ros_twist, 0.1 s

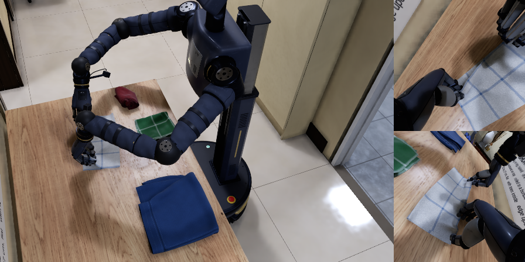R 575 -41 846, 10 -8 -99, 12 99 -7, 46, tips 16 16 124, 21 77 125, 4 77 125, -12 78 121, -28 80 109. L 582 174 838, -43 8 -90, -88 17 44, 0, tips 14 -44 124, 23 -51 126, 3 -48 126, -12 -47 122, -28 -49 109. Base. Camera 552 1165 2046, -25 -62 -74, -95 31 6

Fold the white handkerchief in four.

right_twist: {linear: {x: 0.001, y: -0.007, z: 0.003}, angular: {x: -0.03, y: 0.00, z: 0.00}}
right_gripper: {position: 0.046}
right_thumb: {thumb_x: 0.000, thumb_y: 0.000, thumb_z: 0.000}
right_index: {index_x: 0.000, index_y: 0.000, index_z: 0.000}
right_middle: {middle_x: 0.000, middle_y: 0.000, middle_z: 0.000}
right_ring: {ring_x: 0.000, ring_y: 0.000, ring_z: 0.000}
right_little: {little_x: 0.000, little_y: 0.000, little_z: 0.000}
left_twist: {linear: {x: 0.000, y: 0.000, z: 0.000}, angular: {x: 0.00, y: 0.00, z: 0.00}}
left_gripper: {position: 0.000}
left_thumb: {thumb_x: 0.000, thumb_y: 0.000, thumb_z: 0.000}
left_index: {index_x: 0.000, index_y: 0.000, index_z: 0.000}
left_middle: {middle_x: 0.000, middle_y: 0.000, middle_z: 0.000}
left_ring: {ring_x: 0.000, ring_y: 0.000, ring_z: 0.000}
left_little: {little_x: 0.000, little_y: 0.000, little_z: 0.000}
cmd_vel: {linear: {x: 0.000, y: 0.000}, angular: {z: 0.00}}
